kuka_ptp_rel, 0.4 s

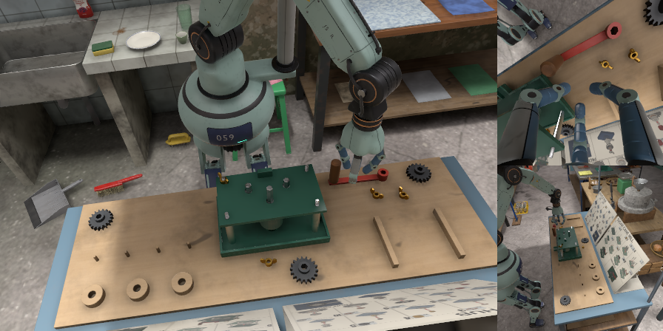R joints -36 26 100 -7 48 9, 397 290 121, 0 -1 -100, 85 52 0, 34, tips 0 -25 147, 22 13 147, -22 12 147. Torso joints 277. Base. Camera 954 20 795, -68 2 -74, 11 99 -8

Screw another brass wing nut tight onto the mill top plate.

PTP_REL {A1 -3.99, A2 9.12, A3 -6.46, A4 -0.70, A5 -2.76, A6 -25.40}
